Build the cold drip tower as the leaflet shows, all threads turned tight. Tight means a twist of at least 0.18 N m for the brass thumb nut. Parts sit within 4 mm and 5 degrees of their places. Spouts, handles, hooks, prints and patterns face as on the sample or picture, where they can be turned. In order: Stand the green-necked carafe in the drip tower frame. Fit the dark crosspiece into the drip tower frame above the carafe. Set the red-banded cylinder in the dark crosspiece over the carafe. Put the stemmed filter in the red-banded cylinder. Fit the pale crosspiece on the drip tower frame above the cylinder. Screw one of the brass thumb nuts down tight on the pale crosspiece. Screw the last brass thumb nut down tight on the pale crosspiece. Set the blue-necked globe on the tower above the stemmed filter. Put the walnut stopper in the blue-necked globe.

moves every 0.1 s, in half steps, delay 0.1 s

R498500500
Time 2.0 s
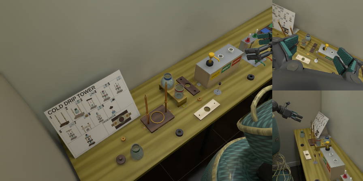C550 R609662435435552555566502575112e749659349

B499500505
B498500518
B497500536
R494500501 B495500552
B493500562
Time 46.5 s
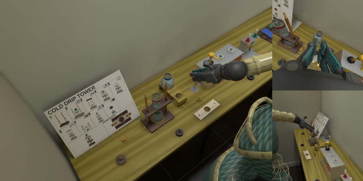C550 R551707439443563552567499575012e698633401

R415456442500488502500
R415460442500488500500
R411462442500486500500
R410464447500484502500
R411470463500482502500
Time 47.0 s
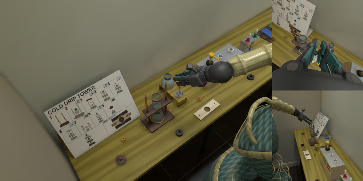C550 R528695423437563545558499581012e677617399

R413478481500480500500
R420490506500482500500
R429502522500484502500
R450508524500490502500
R469508518500496502500
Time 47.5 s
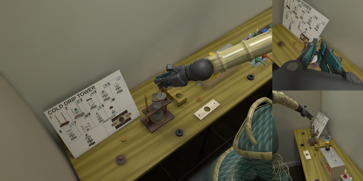C550 R505691419431564535544499590012e658613404

R484504509
R491502506
R497504505
R500502502
hold
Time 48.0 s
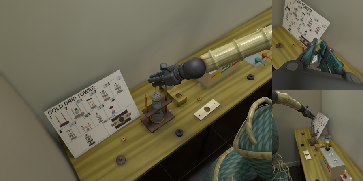C550 R500692422430563534543499590012e653614406

hold
hold
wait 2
R500510498
R499520496
R499520496
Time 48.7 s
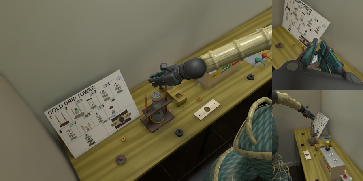C550 R501693422430563534543499590012e653614407

R500512498
R500506500
R500502500
hold
hold
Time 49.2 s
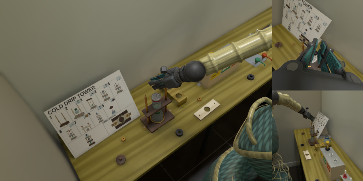C550 R501696422430563534543499590012e652615408

R500518500
R500538500
R498554500
R500560500
R500558498
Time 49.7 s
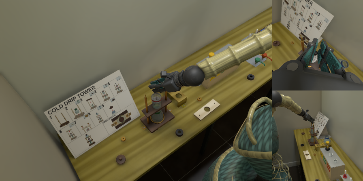C550 R500705422430563534543499590012e650618412

R500550498
R500536498
R500522500
R500508500
hold
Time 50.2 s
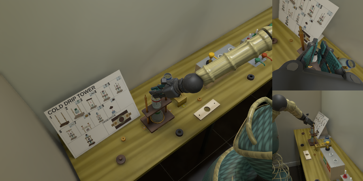C550 R501715422429562534543500590012e647626420

R498506500500500498500
hold
hold
R500500500500500500500
hold
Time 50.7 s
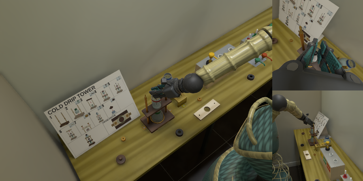C550 R501715422429562534543500590012e647626420

R498500500
hold
R498500500500500500538
R500500500
hold
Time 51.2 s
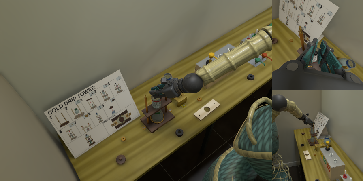C550 R500715422430563533543500590018e647626420

hold
hold
hold
R509490494500500498500
R522478487
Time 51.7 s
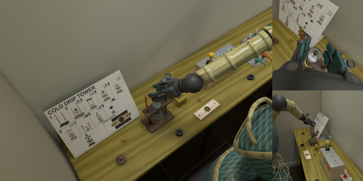C550 R501715422430563533543500590050e647626420

R533462481500496500500
R539456480500490500500
R541460480500482500500
R541470480500474502500
R544488487500470502500
